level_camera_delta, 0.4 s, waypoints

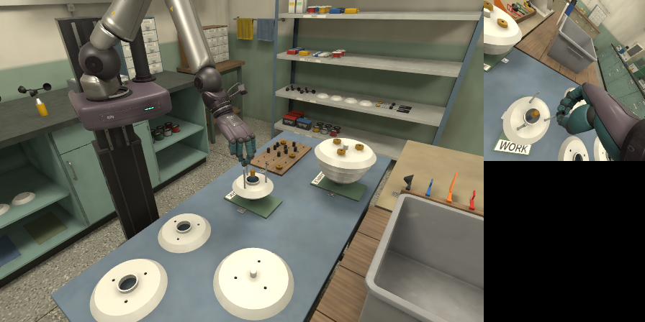R -6 396 670, 2 100 -2, 67 -3 -75, 5, tips 15 37 124, 23 57 125, 6 57 125, -10 42 56, -22 42 51. Base. Camera 577, -1 51 86, 100 3 0

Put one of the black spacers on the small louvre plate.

R500529500499500500495t501508498i499496499m500495498r500500501l501499501 B500500500
